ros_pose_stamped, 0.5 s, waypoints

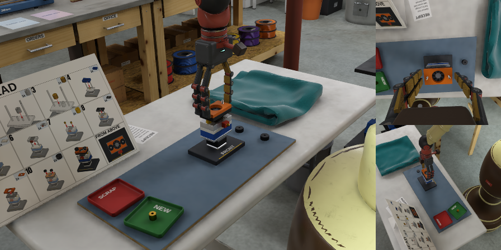R 553 -298 150, 0 0 -100, -12 -99 -1, 90. Camera 4 551 631, 53 -70 -47, -81 -58 -6
pose: {position: {x: 0.5531, y: -0.2983, z: 0.1495}, orientation: {x: -0.998, y: 0.061, z: -0.002, w: 0.003}}
gripper: {position: 0.0904}

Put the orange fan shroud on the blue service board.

pose: {position: {x: 0.5531, y: -0.2984, z: 0.1495}, orientation: {x: -0.998, y: 0.061, z: -0.002, w: 0.002}}
gripper: {position: 0.0703}
